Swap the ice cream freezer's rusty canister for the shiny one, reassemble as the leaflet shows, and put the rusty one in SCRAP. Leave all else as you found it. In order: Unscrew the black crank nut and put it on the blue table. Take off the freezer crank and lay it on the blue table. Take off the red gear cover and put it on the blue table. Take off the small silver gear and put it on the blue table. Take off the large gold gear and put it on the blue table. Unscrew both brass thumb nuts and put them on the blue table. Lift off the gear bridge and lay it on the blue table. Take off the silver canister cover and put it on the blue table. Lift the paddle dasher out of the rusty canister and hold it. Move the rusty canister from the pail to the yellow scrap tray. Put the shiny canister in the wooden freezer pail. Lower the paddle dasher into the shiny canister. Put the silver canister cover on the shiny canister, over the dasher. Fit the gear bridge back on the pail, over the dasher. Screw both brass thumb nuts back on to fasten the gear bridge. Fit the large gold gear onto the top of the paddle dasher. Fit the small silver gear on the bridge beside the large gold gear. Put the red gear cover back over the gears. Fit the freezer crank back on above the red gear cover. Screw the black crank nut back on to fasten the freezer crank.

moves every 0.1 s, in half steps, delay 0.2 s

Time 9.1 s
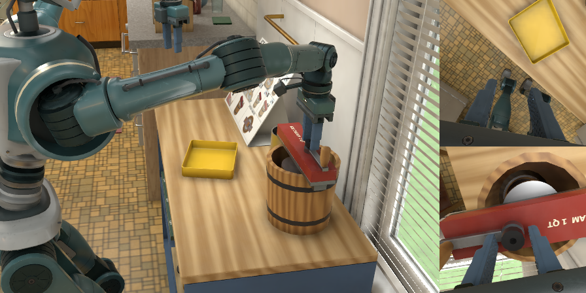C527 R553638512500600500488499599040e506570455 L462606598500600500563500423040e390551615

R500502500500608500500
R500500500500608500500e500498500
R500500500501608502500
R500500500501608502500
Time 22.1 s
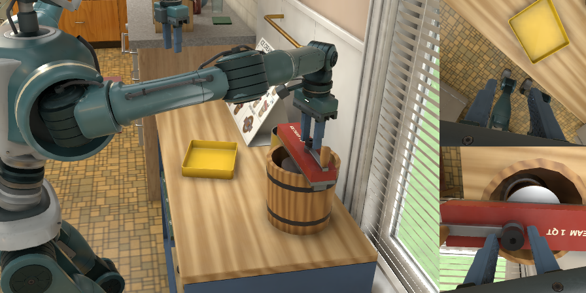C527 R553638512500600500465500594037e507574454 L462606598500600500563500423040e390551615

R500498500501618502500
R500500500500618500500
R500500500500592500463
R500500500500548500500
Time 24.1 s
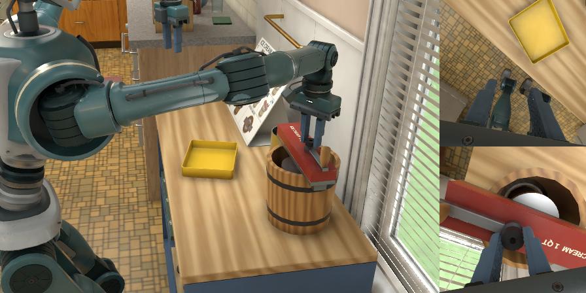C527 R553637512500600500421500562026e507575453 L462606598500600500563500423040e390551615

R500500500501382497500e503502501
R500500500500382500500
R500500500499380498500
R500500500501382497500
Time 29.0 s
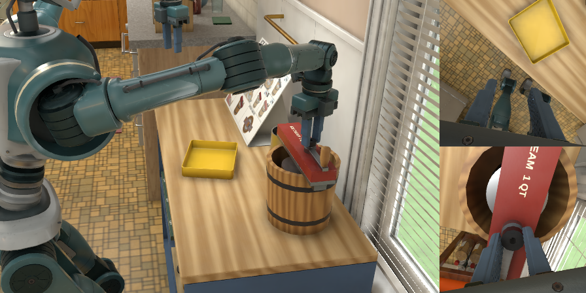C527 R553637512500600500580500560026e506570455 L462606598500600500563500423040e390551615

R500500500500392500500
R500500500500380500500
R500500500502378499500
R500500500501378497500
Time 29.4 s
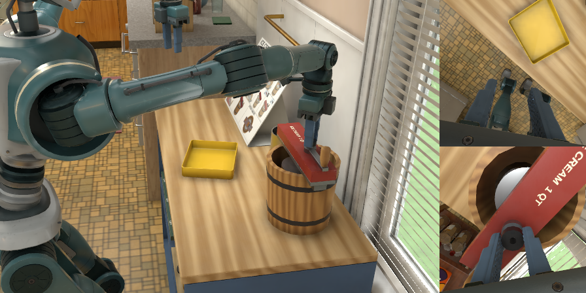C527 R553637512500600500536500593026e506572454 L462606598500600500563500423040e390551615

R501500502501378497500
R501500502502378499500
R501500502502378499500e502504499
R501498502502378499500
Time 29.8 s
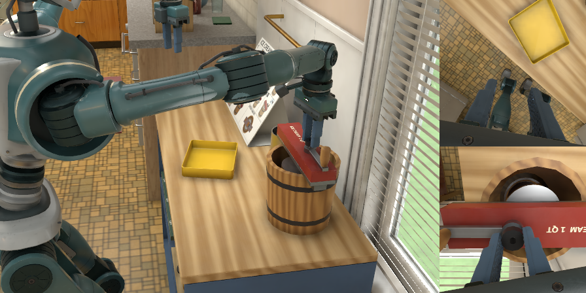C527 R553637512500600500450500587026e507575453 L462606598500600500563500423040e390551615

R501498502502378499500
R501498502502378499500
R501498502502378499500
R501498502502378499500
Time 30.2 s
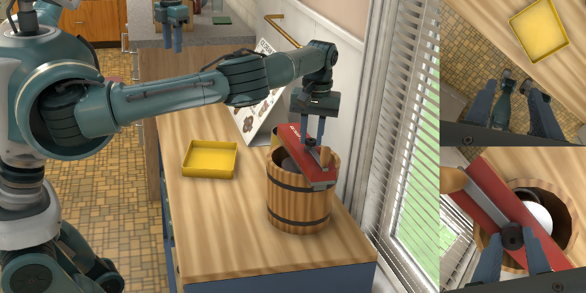C527 R553637512500600499401500517026e507576453 L462606598500600500563500423040e390551615

R501498502502378499500
R501498502502378499500
R500498500502378499500e500500496
R500498500502380499500
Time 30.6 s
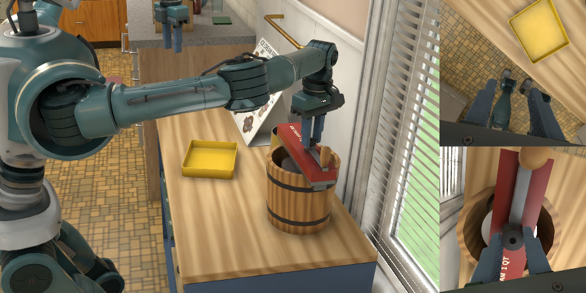C527 R553637512500600499425499434026e508578453 L462606598500600500563500423040e390551615

R500496500502380499500
R500494500502378499500
R500494500502404499500
R498498501500452500500
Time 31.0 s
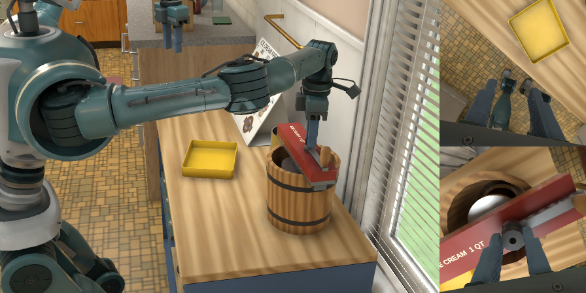C527 R553637512500600499503499400026e508579453 L462606598500600500563500423040e390551615

R500502500
hold
R500500500500500500500
hold
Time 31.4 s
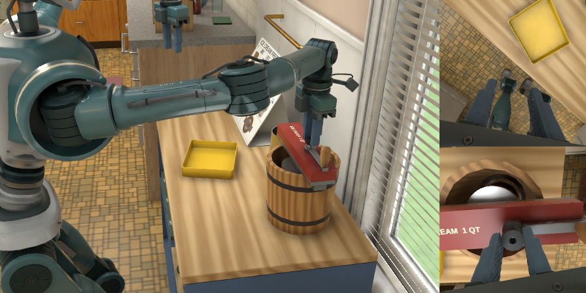C527 R553636512500600500534500406026e508580452 L462606598500600500563500423040e390551615

R495492503500502500500
R485476509500506500500
R463476524500514500500
R433496544501522502500
R415522557501528502500e499492517
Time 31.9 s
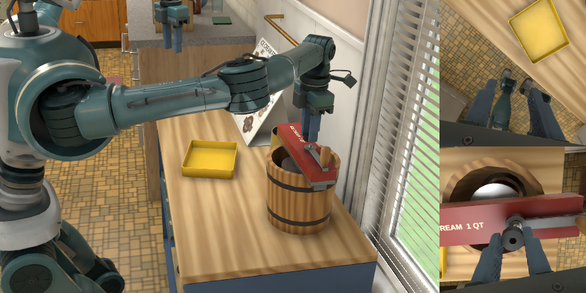C527 R551633514500600500532500405026e508579452 L462606598500600500563500423040e390551615

R410538560501530502500
R414548558500530500500
R418560553498528501500
R426568551501526502500
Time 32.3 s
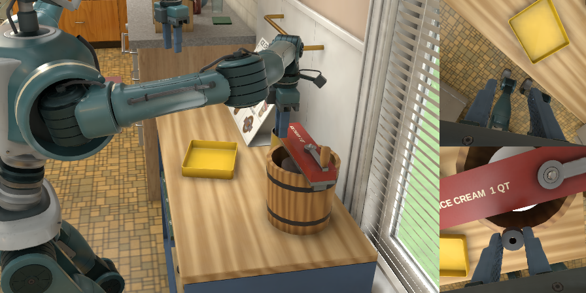C527 R534638526500600500512500401026e507577455 L462606598500600500563500423040e390551615

R430578546501524502500
R435582543501524502500
R438588541500522500500
R442588539500520500500
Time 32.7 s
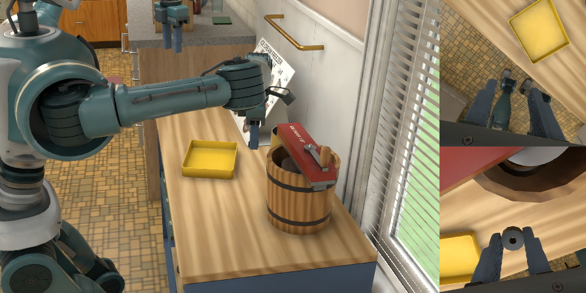C527 R519653536500600500493500400026e507582463 L462606598500600500563500423040e390551615

R441590537500520500500
R442590539500520500500
R442590539502520499500
R449588535502518499500
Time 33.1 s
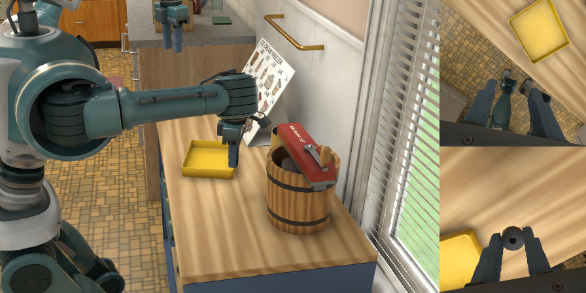C527 R506672545500600499478499402026e505591473 L462606598500600500563500423040e390551615

R461586525500514500500
R478572513500508500500
R491552505
R500530500
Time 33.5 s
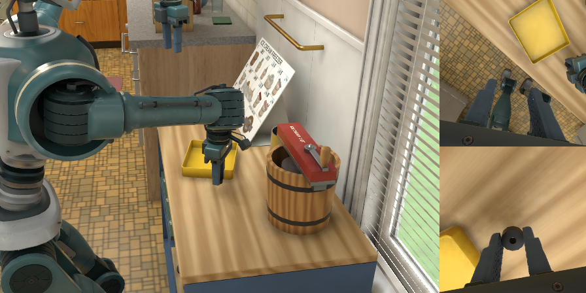C527 R497691551500600499467499406026e500603483 L462606598500600500563500423040e390551615

hold
hold
R500502500
hold
R500502500500500500514
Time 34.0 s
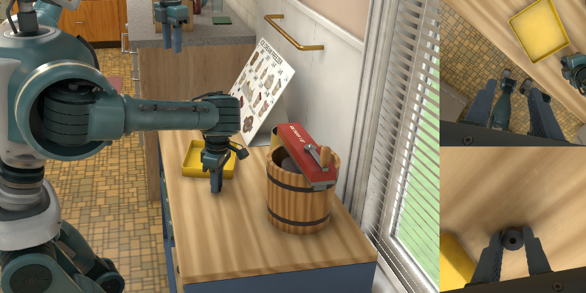C527 R496696552500600500466500406026e498607485 L462606598500600500563500423040e390551615

hold
hold
hold
R503482498500502500500e505482497
R508452493500506500500e515462486
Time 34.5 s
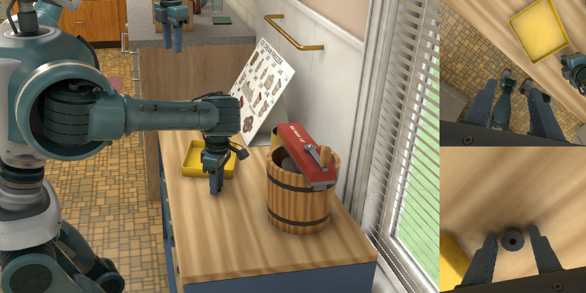C527 R496696552500600500466500406040e498608485 L462606598500600500563500423040e390551615

R523426484500514500500e524448470
R537414471501522502500e529444459
R549410462501526502497
R553412459498526501500
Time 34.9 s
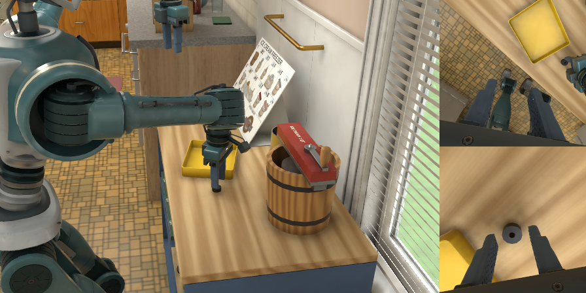C527 R498688550500600500462500408040e500601482 L462606598500600500563500423040e390551615

R554412458498526501500
R553414457498526501500
R555416456500526500500
R554416458500526500500
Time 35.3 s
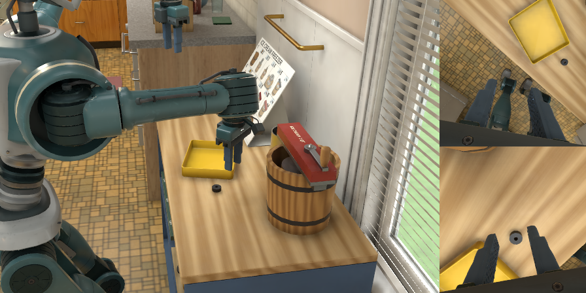C527 R509669542500600500445500417037e506589471 L462606598500600500563500423040e390551615

R558418456498526501497
R560422453498528501497
R564430451500530500500
R567436449500532500500
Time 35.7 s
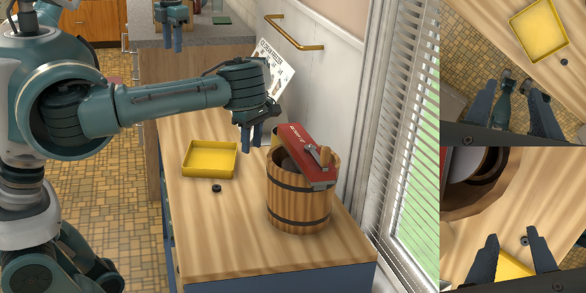C527 R520651532500600500430500429034e507581460 L462606598500600500563500423040e390551615

R571446447499534498500
R571454444497536499500
R573456443498536501500
R573458443500536500500e497480483
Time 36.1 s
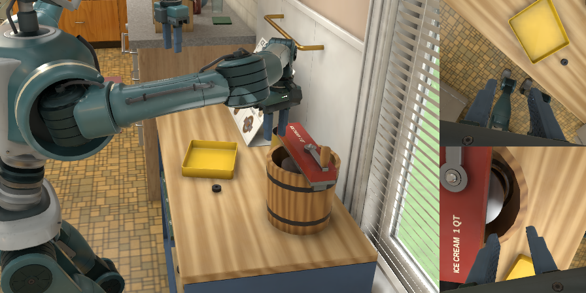C527 R534637521500600501415500447034e507575451 L462606598500600500563500423040e390551615

R570462445500536500497e496484486
R562466452499532498500
R542476466499522498500
R520488483499510498497
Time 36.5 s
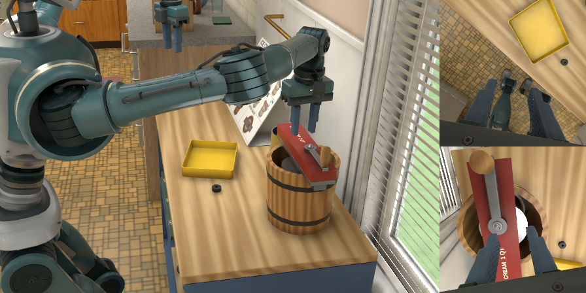C527 R549628509499600500404500471034e507572447 L462606598500600500563500423040e390551615

R505498497500502500497
R500502500500500500497
hold
R500500500
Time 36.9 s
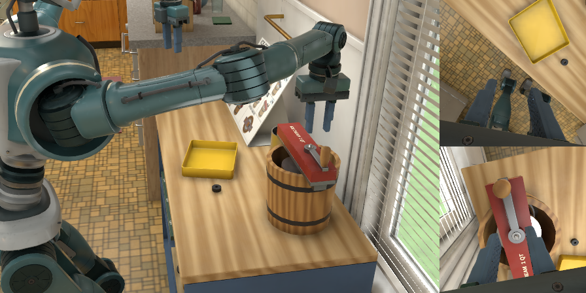C527 R554625504500600500402500481031e507572446 L462606598500600500563500423040e390551615

hold
hold
R501522502
R501546502500498500500
R501564502
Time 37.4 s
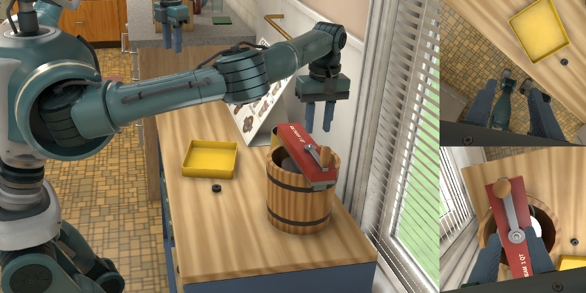C527 R554625504500600500402500481031e507572446 L462606598500600500563500423040e390551615

R500568500
R500556500
R500538500
R500518500
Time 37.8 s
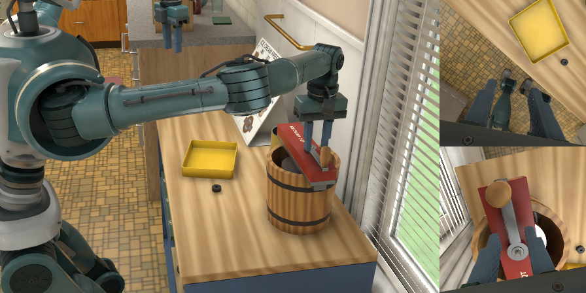C527 R554638505500600500402500480031e508577446 L462606598500600500563500423040e390551615

R500506500
hold
R500500500500500500469
hold
hold
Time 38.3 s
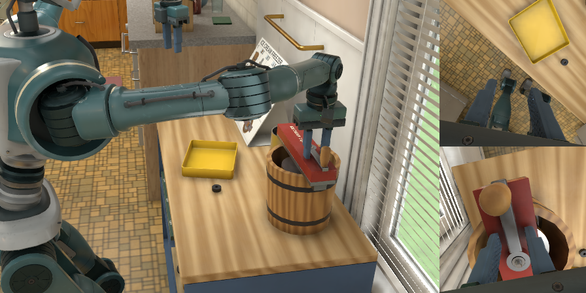C527 R554642505500600500402500480031e508579446 L462606598500600500563500423040e390551615

hold
hold
hold
hold
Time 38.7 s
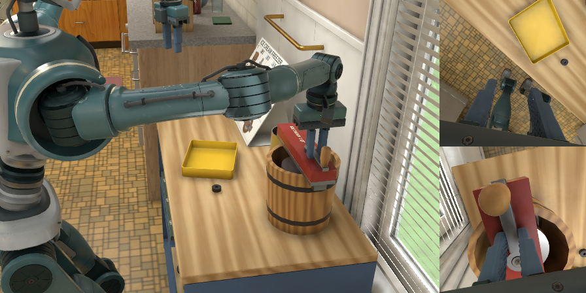C527 R554642505500600500402500480015e508579446 L462606598500600500563500423040e390551615

hold
R500478500
R497458502
R470454508
R440468517
R420498522
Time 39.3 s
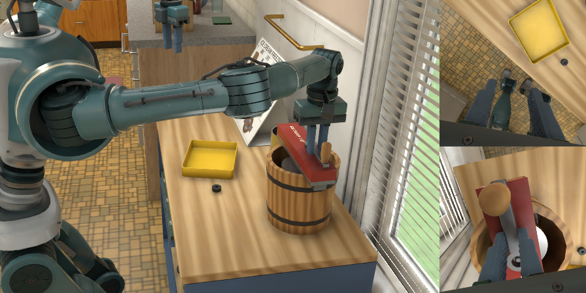C527 R554638505500600500402500480015e508577446 L462606598500600500563500423040e390551615

R411526522e498492485
R408546524e499498491
R409550523499502503500
R413558521
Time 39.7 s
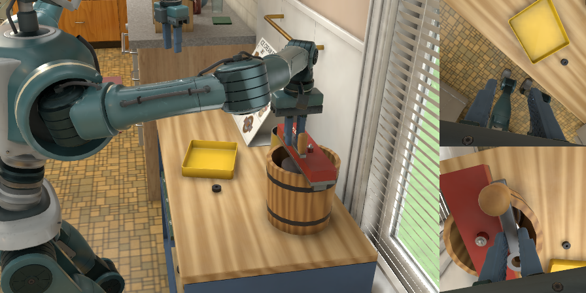C527 R539637509501600500402501480015e507574442 L462606598500600500563500423040e390551615

R417562521
R423570520
R430576518
R436582517
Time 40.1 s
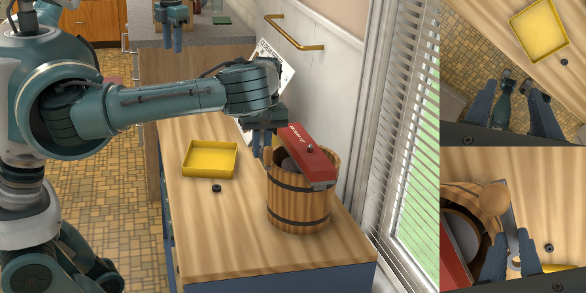C527 R521649514500600500402500481015e508576443 L462606598500600500563500423040e390551615

R438584518500502500500
R439586515e502534538
R439584515e500534539
R439586515
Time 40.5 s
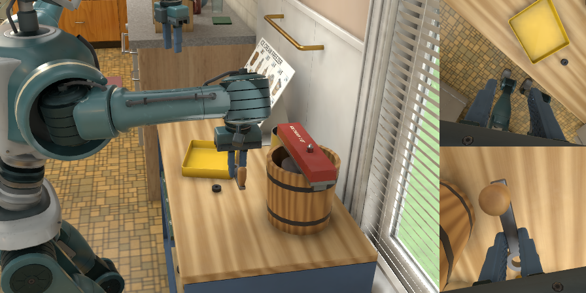C527 R507666518500600499402500482015e509584448 L462606598500600500563500423040e390551615

R444584515
R456582512
R471574506
R488556503
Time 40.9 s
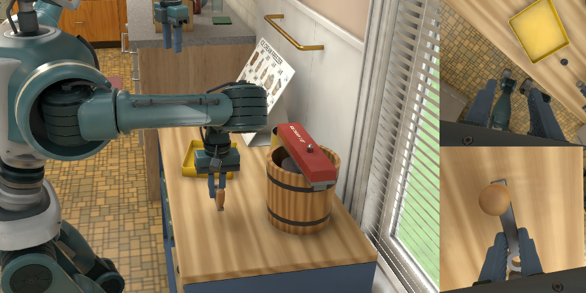C527 R495684522500600499402500482015e508593458 L462606598500600500563500423040e390551615

R496538500
R500518500
hold
R500502500
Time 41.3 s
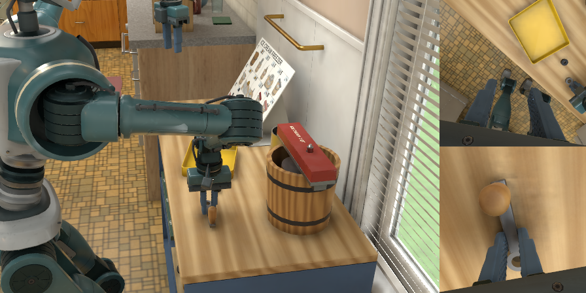C527 R491696523500600500402500482015e507601462 L462606598500600500563500423040e390551615

hold
R500502500501500502517
hold
hold
hold
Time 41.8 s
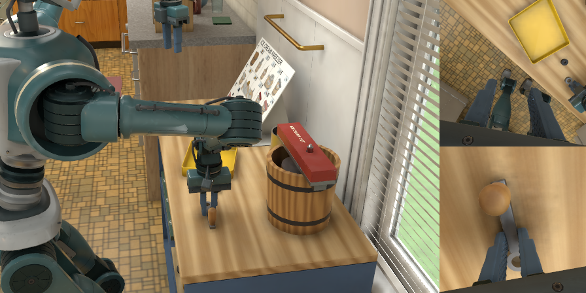C527 R491697523500600500402500482018e507601462 L462606598500600500563500423040e390551615

R500494500
R503468501
R509436499500500500508
R523414500e508440482
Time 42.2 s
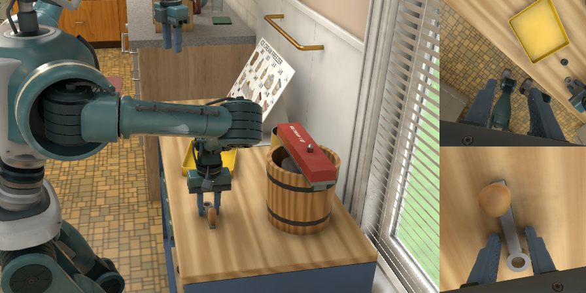C527 R491697523499600500402500482032e507601462 L462606598500600500563500423040e390551615

R537406499500500500511e506440475
R547402500e503444470
R548402499500500500507
R548404499
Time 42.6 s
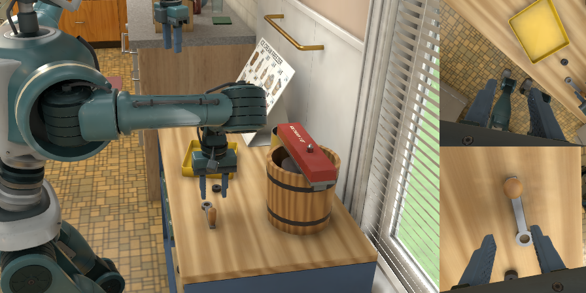C527 R496681523500600500402500482046e509591457 L462606598500600500563500423040e390551615

R549400501499500498504
R551404500
R558410500498500501506
R572422499
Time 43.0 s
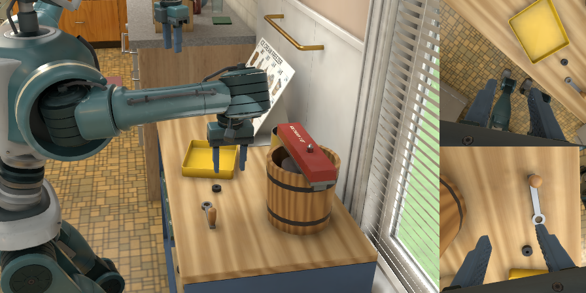C527 R506660522500600501402500482057e508580451 L462606598500600500563500423040e390551615

R585434498500498500506
R595446500
R598456500499500498506
R602466500499500498500e498496532
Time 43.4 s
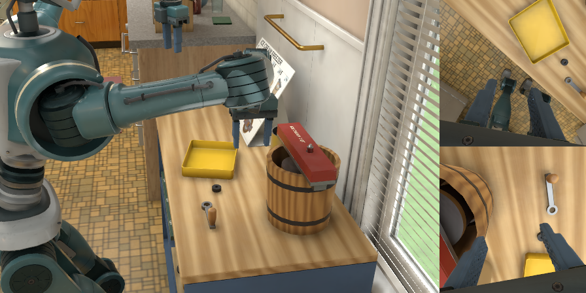C527 R520643522499600500402499481069e507575449 L462606598500600500563500423040e390551615

R602470500499500498503e496500540
R592476499e495506543
R573482498e495508543
R542490501
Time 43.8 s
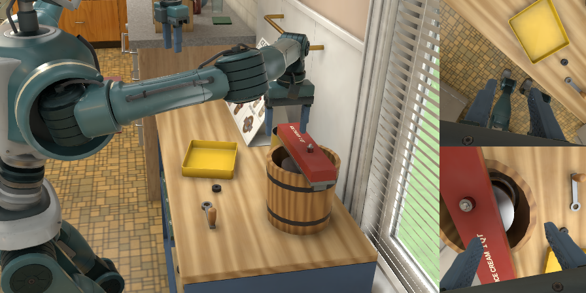C527 R541634521499600500402499481078e507574455 L462606598500600500563500423040e390551615

hold
hold
hold
R501524495500498500500
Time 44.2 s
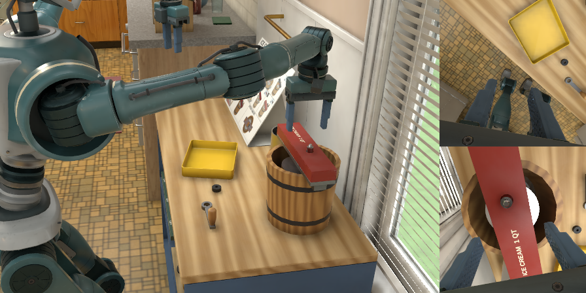C527 R551632521499600500402499481078e506576461 L462606598500600500563500423040e390551615

R504546491
R503562489
R503560494
R501550497
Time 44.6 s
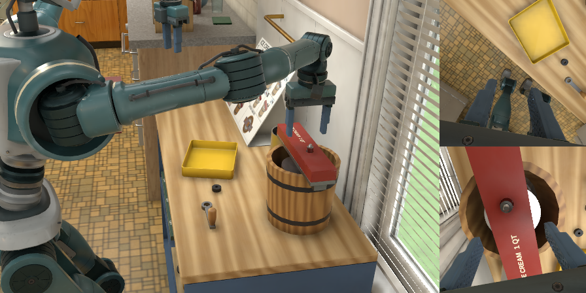C527 R551636520499600500402499480078e507578460 L462606598500600500563500423040e390551615

R500536500
R499520498
hold
R500500500
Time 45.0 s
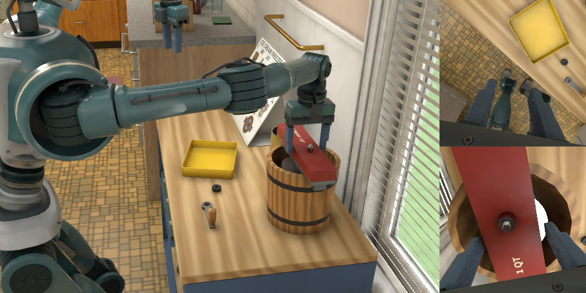C527 R552647519499600500402499480078e508583460 L462606598500600500563500423040e390551615

R500500500502500499460
R500500500502500499460
R500500500500500500460
R500498500500500500460
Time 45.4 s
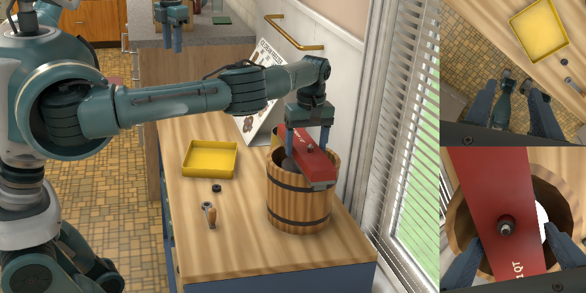C527 R551648519500600500402500480073e508583459 L462606598500600500563500423040e390551615

R500498500500500500490
R500500500500500500490
R500500500500500500490
hold
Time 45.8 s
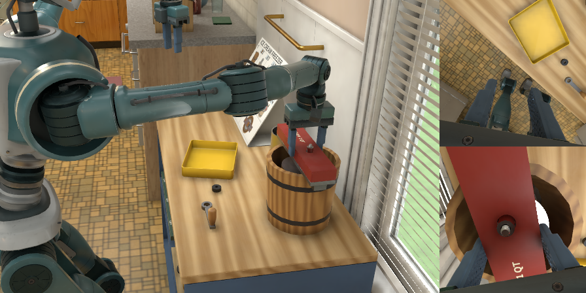C527 R552648519500600500402500480062e508583459 L462606598500600500563500423040e390551615

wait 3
R500476500
R500452500
R498430501
R491426496
R458446483
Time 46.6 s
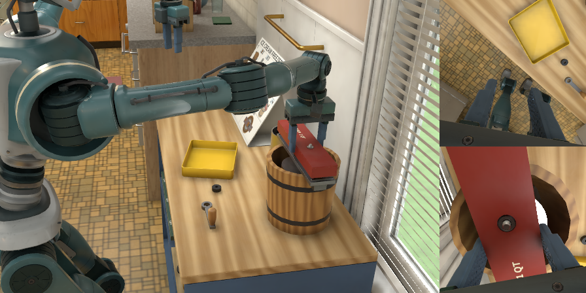C527 R552643519500600500402500480062e508581458 L463606598500600500563500423040e390551615

R422480470
R405514461e500480421
R405536461499502503500
R406550463
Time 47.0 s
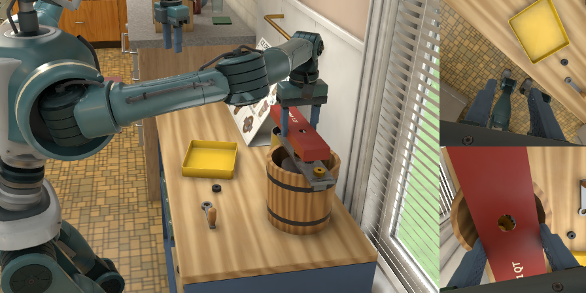C527 R543633516501600500402501480062e507574450 L462606598500600500563500423040e390551615

R409558463
R411562464
R414562465
R415566467
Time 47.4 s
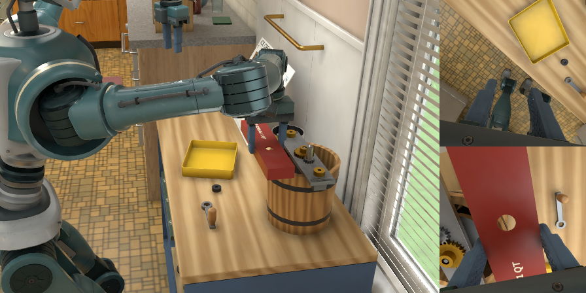C527 R524643508500600500402500481062e507575436 L462606598500600500563500423040e390551615

R418568467e499518482
R418570467
R421568468500502500500
R421570468
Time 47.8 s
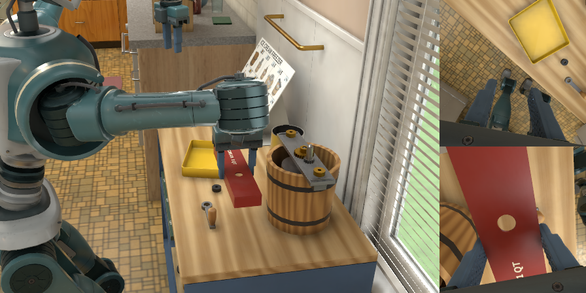C527 R506657502500600500402500481062e506579430 L462606598500600500563500423040e390551615

R423572469
R430580472
R443586478e505548520 Le500500500
R463590485e504550523
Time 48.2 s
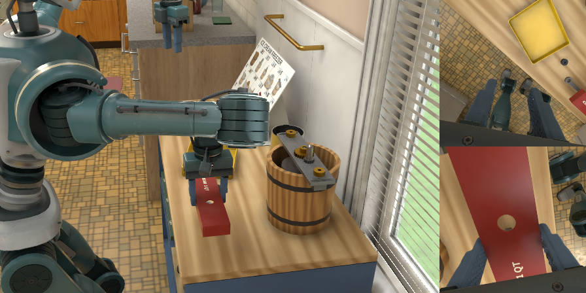C527 R489672495501600500402501482062e507586429 L462606598500600500563500423040e390551615

R482584492
R494564497e497552506
R499540498e494544497
R502518499e495526491
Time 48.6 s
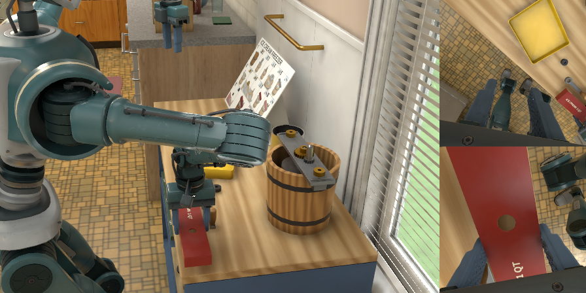C527 R481691492501600500402500482062e508597434 L462606598500600500563500423040e390551615

hold
hold
hold
R500504500499500503516
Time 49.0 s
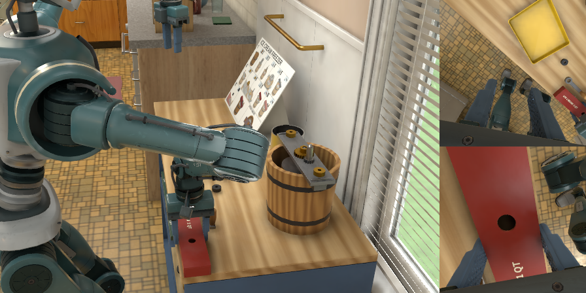C527 R481696492501600500402501482062e507603433 L462606598500600500563500423040e390551615

hold
hold
R500500500500500500500
hold
hold
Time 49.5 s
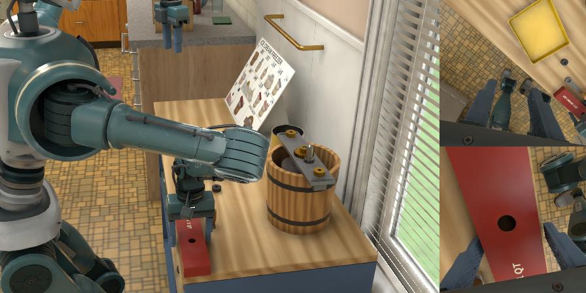C527 R481696492500600500402500482078e507603433 L462606598500600500563500423040e390551615

R502484499
R503454501
R516428504500500500494
R538418513
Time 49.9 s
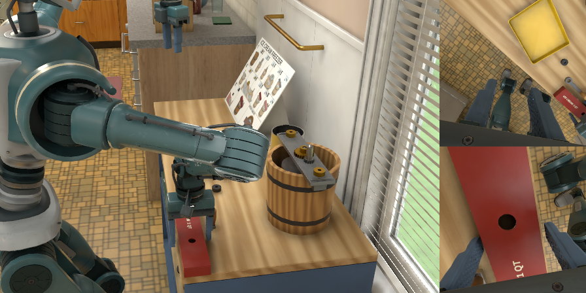C527 R481694492500600500402500482078e507602433 L462606598500600500563500423040e390551615

R557418517500500500490
R566422521
R569422522500500500495e497452495
R571424521
